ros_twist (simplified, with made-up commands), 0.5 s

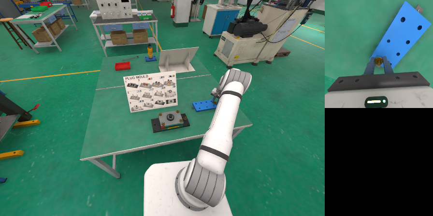R 646 -361 866, 0 0 -100, 72 69 0, 24. Base. Camera 1 143 1601, 64 -5 -76, -8 -100 0

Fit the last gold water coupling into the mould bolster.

twist: {linear: {x: -0.053, y: 0.187, z: 0.084}, angular: {x: 0.00, y: 0.00, z: 0.97}}
gripper: {position: 0.001}
cmd_vel: {linear: {x: 0.000, y: 0.000}, angular: {z: 0.000}}
